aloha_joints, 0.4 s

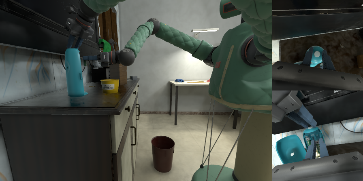R joints 121 5 -128 99 17 -71 -53, 913 165 1138, 99 12 0, 12 -99 1, 13. L joints 106 44 -92 92 82 -59 -151, 964 190 1191, 63 -28 -72, -41 -91 0, 28. Torso joints 605. Base. Camera 598 786 1077, 9 -98 -17, -100 -9 -2
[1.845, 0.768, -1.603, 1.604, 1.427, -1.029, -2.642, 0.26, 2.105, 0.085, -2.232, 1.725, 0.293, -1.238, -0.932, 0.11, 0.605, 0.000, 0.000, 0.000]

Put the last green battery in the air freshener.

[1.836, 0.763, -1.612, 1.595, 1.434, -1.039, -2.650, 0.26, 2.050, 0.114, -2.178, 1.675, 0.258, -1.204, -0.992, 0.00, 0.603, 0.000, 0.000, 0.000]
